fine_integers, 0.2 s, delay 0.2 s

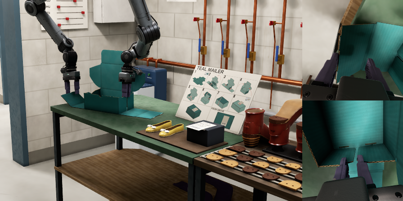R 232 -53 895, -12 -3 -99, 95 28 -12, 21. L 136 314 868, -6 -14 -99, 25 -96 12, 59. Base. Camera -1323 -1802 1405, 69 69 -23, 71 -71 1
23196,-5284,89507,-18358,-24544,1482,2099,13574,31426,86802,29813,3777,-1121,5869,0,0,0

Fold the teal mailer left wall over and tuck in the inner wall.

23017,-5525,88788,-18391,-24533,1485,2308,14892,25585,89076,30380,4162,159,5728,1,-9,-3
